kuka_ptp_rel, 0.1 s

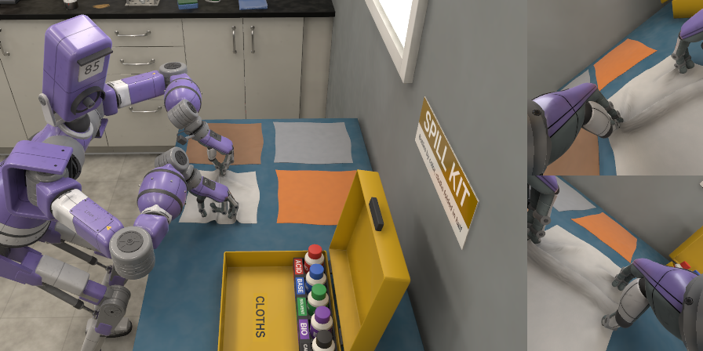R joints 115 44 -77 129 48 -93 80, 504 -94 819, 1 0 -100, 100 0 1, 60, tips 15 10 124, 23 84 125, 6 85 125, -10 40 66. L joints 123 43 -82 127 -126 90 -99, 509 88 836, 0 0 -100, -100 1 0, 0, tips 14 -47 121, 23 -53 126, 3 -47 123, -12 -47 122. Torso joints 247. Base. Camera 623 -1212 1838, 1 78 -62, 100 -2 0

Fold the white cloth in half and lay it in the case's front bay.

R: PTP_REL {A1 -0.29, A2 0.03, A3 -0.17, A4 0.00, A5 -0.38, A6 0.18, A7 0.05}
R: GRIP(60.1)
